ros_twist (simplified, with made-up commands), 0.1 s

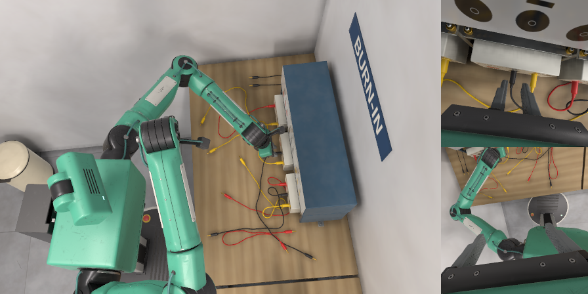R 314 147 650, -3 26 -97, 11 -96 -26, 110. L 606 378 70, 41 4 -91, 12 -99 1, 25. Base. Camera 529 -246 1611, -9 38 -92, 100 5 -8

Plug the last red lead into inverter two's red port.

right_twist: {linear: {x: 0.000, y: 0.000, z: 0.000}, angular: {x: 0.00, y: 0.00, z: 0.00}}
right_gripper: {position: 0.110}
left_twist: {linear: {x: -0.041, y: -0.157, z: 0.079}, angular: {x: 0.00, y: 0.00, z: 0.00}}
left_gripper: {position: 0.025}
cmd_vel: {linear: {x: 0.000, y: 0.000}, angular: {z: 0.00}}
